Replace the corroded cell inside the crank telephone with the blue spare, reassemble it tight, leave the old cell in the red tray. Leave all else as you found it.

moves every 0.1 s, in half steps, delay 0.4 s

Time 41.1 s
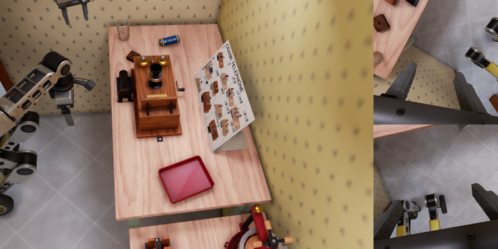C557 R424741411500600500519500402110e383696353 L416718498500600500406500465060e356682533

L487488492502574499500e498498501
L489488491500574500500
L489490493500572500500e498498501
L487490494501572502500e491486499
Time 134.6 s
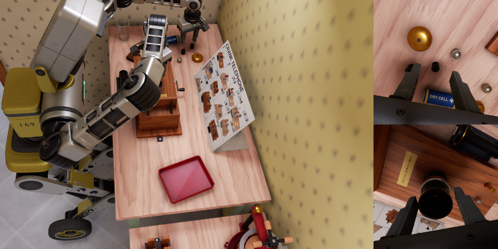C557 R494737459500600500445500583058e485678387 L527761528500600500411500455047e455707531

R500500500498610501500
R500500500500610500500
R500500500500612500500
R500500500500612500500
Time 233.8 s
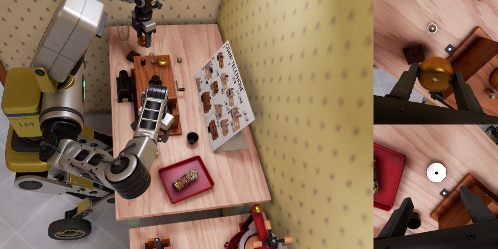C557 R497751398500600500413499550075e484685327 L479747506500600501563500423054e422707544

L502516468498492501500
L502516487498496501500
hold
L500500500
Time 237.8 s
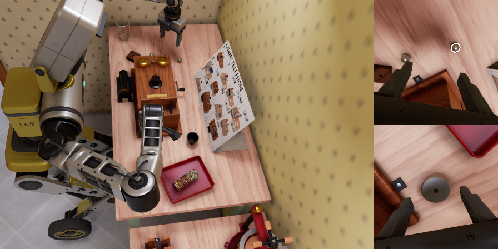C557 R494773396499600501501501400075e491703325 L508757523500600500585500448073e438705540

hold
hold
hold
hold
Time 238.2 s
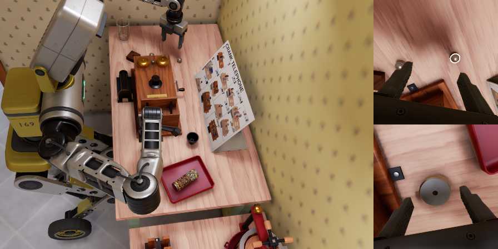C557 R494775396499600501519501402075e492705325 L509761524500600500587500450073e438706540

R501502502
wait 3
R502512499
R504526501
R504530501
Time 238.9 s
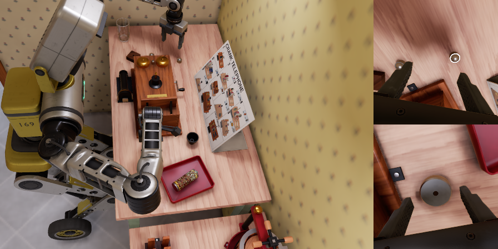C557 R494775396499600501519501402075e492705325 L509761524500600500587500450073e438706540

R503526501e505506509
R500518500
R500510500
hold
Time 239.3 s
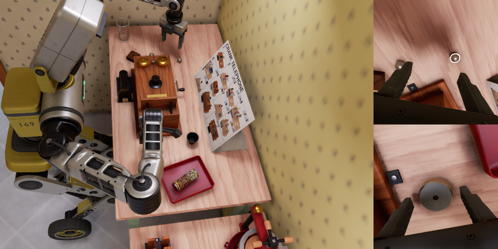C557 R494780396499600500519501402075e493707326 L509761524500600500587500450073e438706540

hold
R502500499500500500460
R502500499500500500460
R500500500500500500460
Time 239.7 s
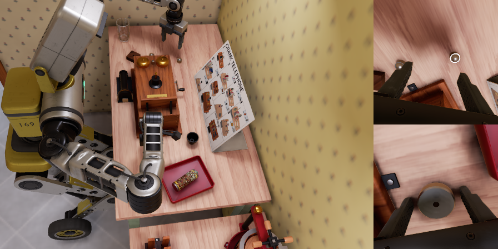C557 R494783396499600501519501402075e493707327 L509761524500600500587500450073e438706540

R500500500500500500490
R500500500500500500490
R500500500500500500490
hold
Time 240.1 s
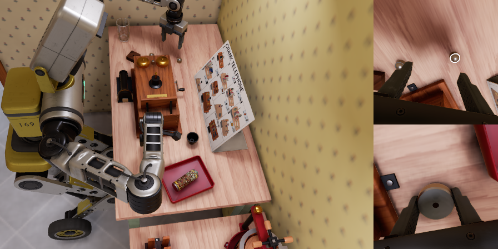C557 R494783396499600501519501402051e493707326 L509761524500600500587500450073e438706540

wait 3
R500474500
R499446503500496500500
R499416504499492498500
R501398508499490498500
R501392515500488500500e486448509
R499394523500488500500e489448518
R500398532500488500500e495452531
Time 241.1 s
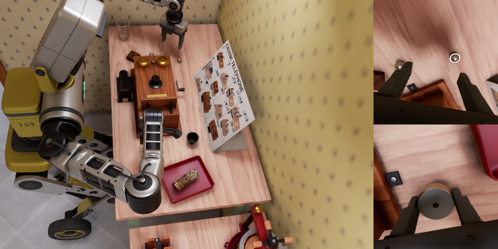C557 R494775396499600500521501402051e492703326 L509761524500600500587500450073e438706540

R500404540500488500500e501456542
R500414551500488500500e504458551
R499424561500488500500e505460561
R500436571500488500500e506466572
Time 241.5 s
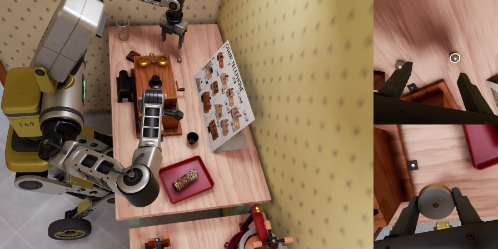C557 R494752400500600500529500404051e489692329 L509761524500600500587500450073e438706540

R500448578500488500500e507472580
R499458589500490500500e506476589
R500468597500490500500e502480596
R500478603500488500500
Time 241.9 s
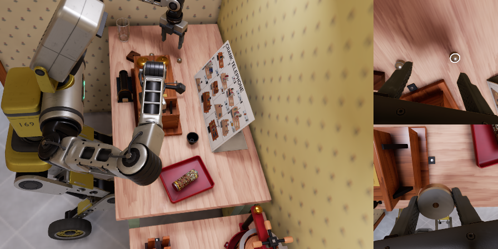C557 R494734412500600500538500407051e490684342 L509761524500600500587500450073e438706540

R500486605501488497500
R500496603501488497500
R500508597502488499500
R502524577502490499500
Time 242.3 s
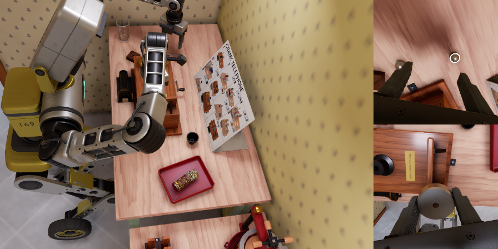C557 R494726432499600499545500411051e491680363 L509761524500600500587500450073e438706540

R501538556502492499500
R502544531500494500500e500518527
R502542512500496500500e503512510
R501526502
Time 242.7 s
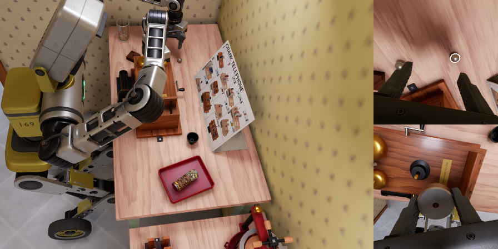C557 R494726453500600500553500415051e489682384 L509761524500600500587500450073e438706540

hold
hold
hold
R499502498494500496500
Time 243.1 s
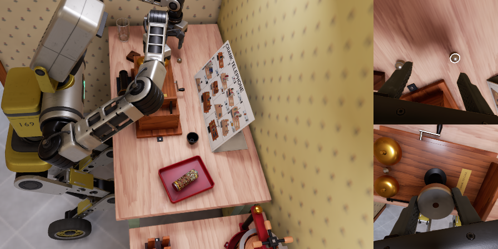C557 R494735459500600500557500418051e489686388 L509761524500600500587500450073e438706540

R499508498489500491500
R500512500491500492500
R500512500
R500512500
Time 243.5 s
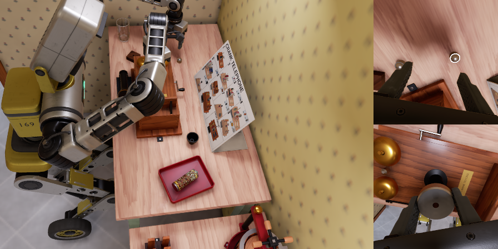C557 R494736459501600498556498417051e489686388 L509761524500600500587500450073e438706540

R499512503
R497512503
R498510501
R497508499506500504500
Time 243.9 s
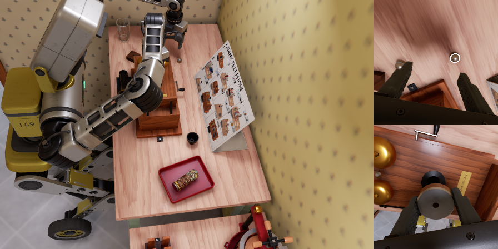C557 R494738459504600495556493418051e488686390 L509761524500600500587500450073e438706540

R499506498509500508500
hold
R499500498
R497498499500500500500
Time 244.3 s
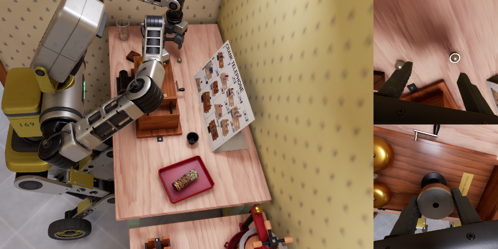C557 R494741459503600496556495418051e489687389 L509761524500600500587500450073e438706540

hold
R499500498
R500512500501500502500
R500522500503500503500
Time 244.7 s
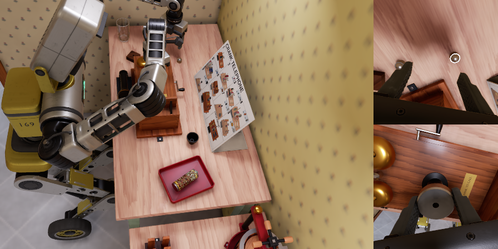C557 R494742459501600499556498417051e491688388 L509761524500600500587500450073e438706540

R500520500
R500512500
hold
hold
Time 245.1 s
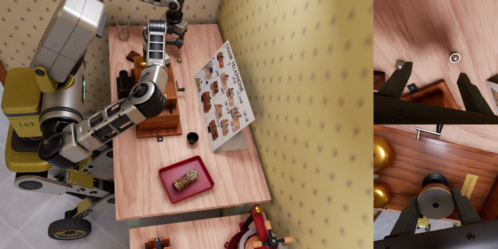C557 R494744459500600500557500417051e492689387 L509761524500600500587500450073e438706540

R500502500500500500519
hold
hold
hold
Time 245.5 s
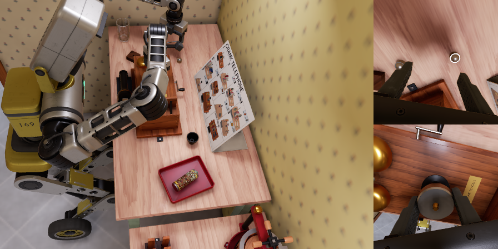C557 R494746459500600500556500417051e492690387 L509761524500600500587500450073e438706540

R500494500
R500474500
R502452499500500500497
R511448494500502500500
R526460489500504500500
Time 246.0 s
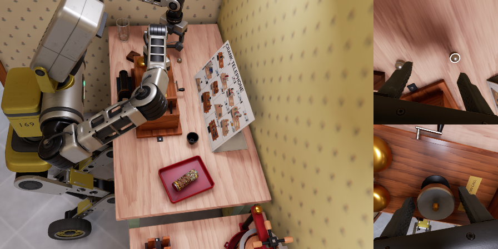C557 R494746459500600500556500417070e492690387 L509761524500600500587500450073e438706540

R553484481500506500500
R575508472500510500500
R588528461500512500500e519518475
R590540454499512498500
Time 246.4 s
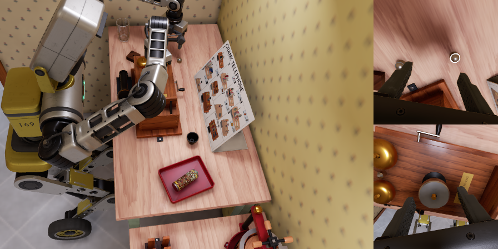C557 R497736458500600500555500417067e491687386 L509761524500600500587500450073e438706540

R580546447499512498500
R568552438500512500500
R557554429500512500500
R548556421500512500500
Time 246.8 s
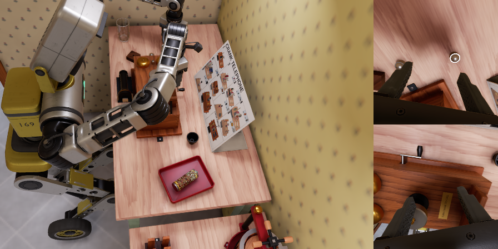C557 R514741450500600500548500412067e495691381 L509761524500600500587500450073e438706540

R536556415500512500500
R528558411500512500500e508518422
R520560412500512500500e503516423
R513560418500512500500
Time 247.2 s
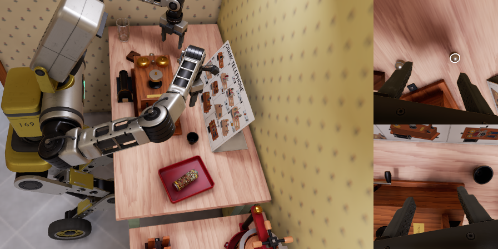C557 R527753435500600500540500408067e499697369 L509761524500600500587500450073e438706540

R507554439500510500500
R505542463500506500500
R501524485
hold
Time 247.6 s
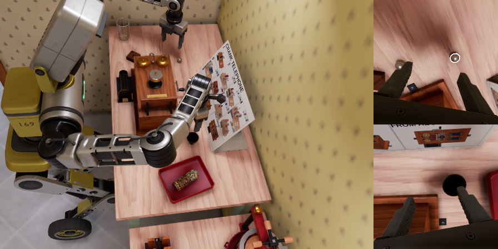C557 R532766416500600500532500405067e501702352 L509761524500600500587500450073e438706540

hold
hold
hold
R500514500
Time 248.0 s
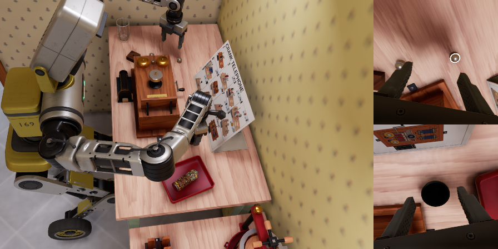C557 R533772411500600501529501404067e501704348 L509761524500600500587500450073e438706540

R500528500
R500534500
R501530502
R500520500
R500510500
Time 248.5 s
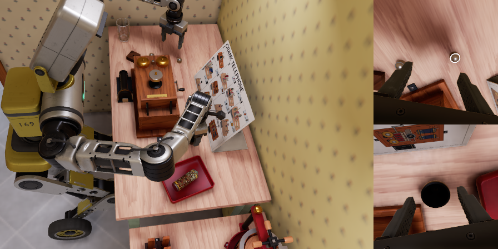C557 R533775411500600500529500404067e501706348 L509761524500600500587500450073e438706540

hold
hold
R502500499499502498460
R500500500499502498460
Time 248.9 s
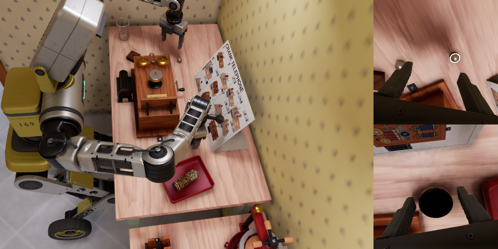C557 R533779411500600500529500404067e501708348 L509761524500600500587500450073e438706540

R500500500500500500460
R500500500501500502490
R500500500500500500490
R500500500500500500490
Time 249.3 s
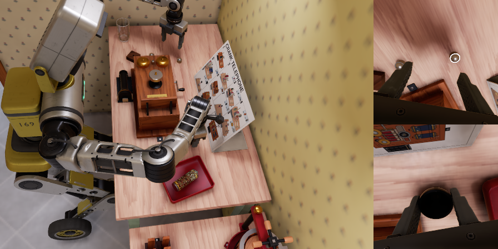C557 R533779411501600500528500404046e501708348 L509761524500600500587500450073e438706540

hold
hold
hold
hold
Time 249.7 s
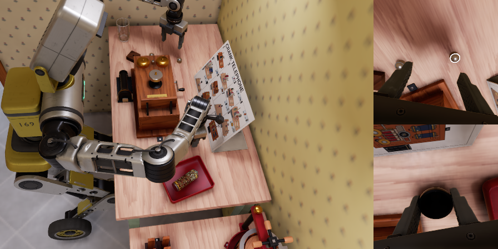C557 R533779411500600500528500404046e501708348 L509761524500600500587500450073e438706540

R500474500500496500500
R499446504500490500500
R497420516500480500500
R495406531500470500500
R493406551500464500500e494456546
R490416566498462501500
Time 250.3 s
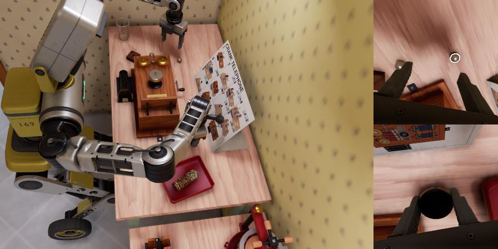C557 R533776412500600500531500405046e501706348 L509761524500600500587500450073e438706540

R485424576497462499500
R480432580500464500500
R475436578502466499500
R470440571502468499500
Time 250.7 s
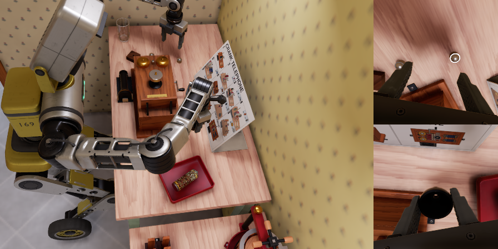C557 R532756420500600500551500414046e500697357 L509761524500600500587500450073e438706540

R462442565500468500500
R456446558500468500500
R448448553500470500500
R440450549500470500500
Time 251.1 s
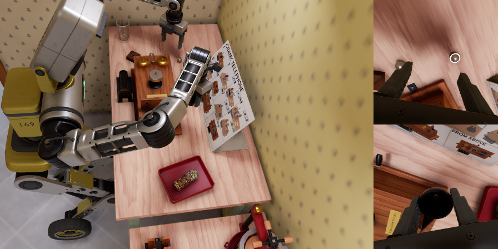C557 R527742437500600500572500431046e497693373 L509761524500600500587500450073e438706540

R432458543500470500500
R428466538500470500500
R430478531500472500500e480478517
R435494525500474500500
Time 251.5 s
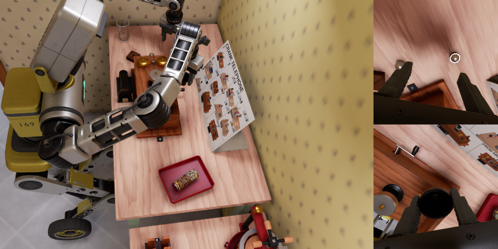C557 R516730449500600500586500450046e492688383 L509761524500600500587500450073e438706540

R447514517500478500500
R460530513501482502500
R480540509501486502500
R492542502500488500500
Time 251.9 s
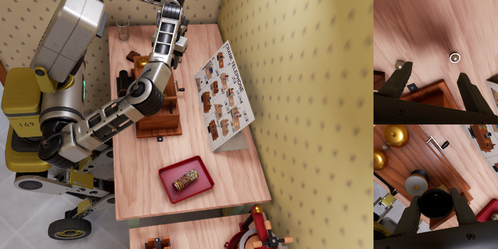C557 R501723457501600500595499470046e488684388 L509761524500600500587500450073e438705540

R498526501
R500508500
R500500500
hold
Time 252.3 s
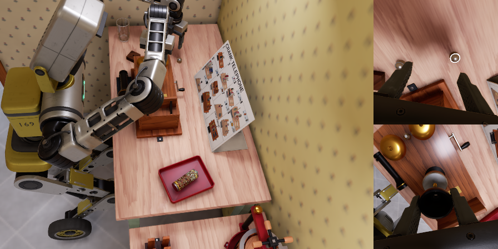C557 R494730459500600500599500483046e490687388 L509761524500600500587500450073e438706540

R500502500
R500512500
R500522500
R502520499
R502514499
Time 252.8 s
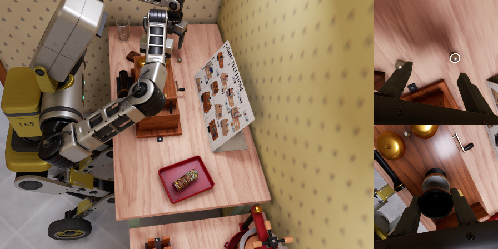C557 R494732459500600500599500484046e490687388 L509761524500600500587500450073e438706540

hold
R499502498
hold
hold
